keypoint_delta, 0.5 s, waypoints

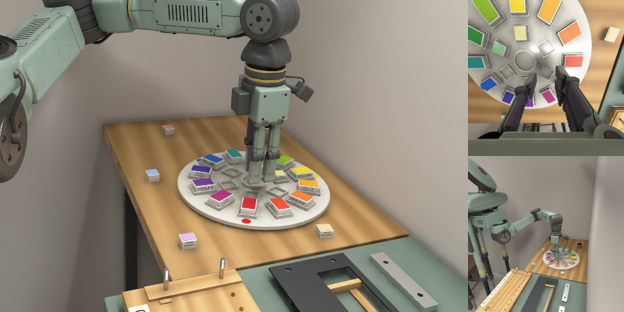R 68 368 742, 2 100 1, 37 0 -93, 32. Camera 438, 4 43 90, 100 -8 0

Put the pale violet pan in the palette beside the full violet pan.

R409514374497499499495500498
